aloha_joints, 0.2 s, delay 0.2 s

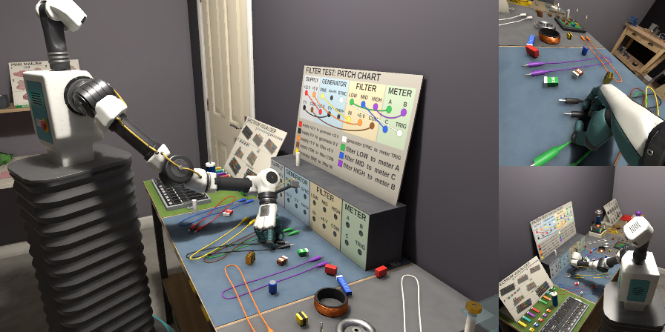R joints 26 31 44 -8 -94 147, 340 -635 -4, 11 -29 -95, -94 -35 0, 15, tips 18 26 107, 17 68 108, 6 43 74, -9 40 66, -22 39 59. Torso joints 446. Base. Camera -494 -1337 637, 68 67 -32, 69 -72 -3
[0.453, 0.542, 0.771, -0.139, -1.642, 2.563, 0.15, 0.018, 0.026, 0.107, 0.017, 0.068, 0.108, 0.006, 0.043, 0.074, -0.009, 0.040, 0.066, -0.022, 0.039, 0.059, 0.446, 0.000, 0.000, 0.000]

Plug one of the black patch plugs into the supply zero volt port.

[0.381, 0.549, 0.860, -0.135, -1.616, 2.501, 0.15, 0.017, 0.026, 0.106, 0.017, 0.068, 0.108, 0.006, 0.043, 0.074, -0.009, 0.041, 0.066, -0.021, 0.039, 0.059, 0.446, 0.000, 0.000, 0.000]
